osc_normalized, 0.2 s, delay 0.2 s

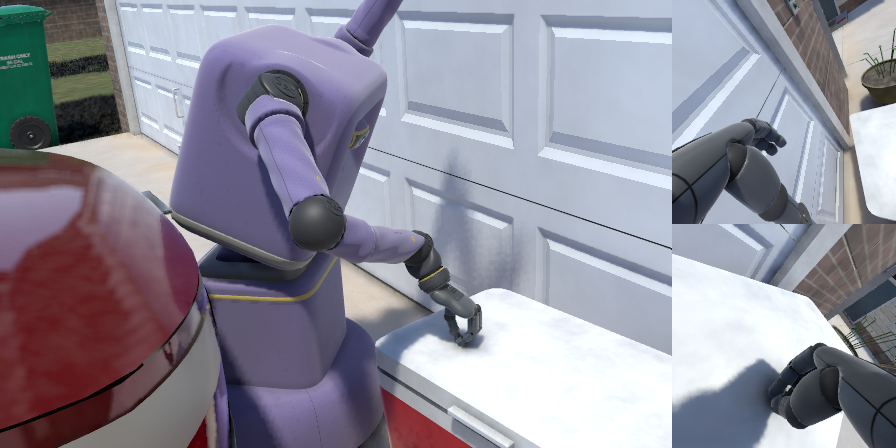R 530 -286 442, -7 -6 -100, 96 -28 -5, 0, tips 17 35 104, 26 43 106, 7 43 106. L 543 2 1130, 0 0 -100, -100 0 0, 83, tips 17 11 104, 26 -92 107, 7 -92 107. Camera 667 -1490 1166, -28 89 -36, 96 26 -9

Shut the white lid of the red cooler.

[0.002, -0.003, -0.008, 0.000, 0.000, 0.000, 0.99, 0.000, 0.000, 0.000, 0.000, 0.000, 0.000, 0.000, 0.000, 0.000, -0.002, 0.001, 0.001, 0.000, 0.000, 0.000, -1.00, 0.000, 0.000, 0.000, 0.000, 0.000, 0.000, 0.000, 0.000, 0.000]
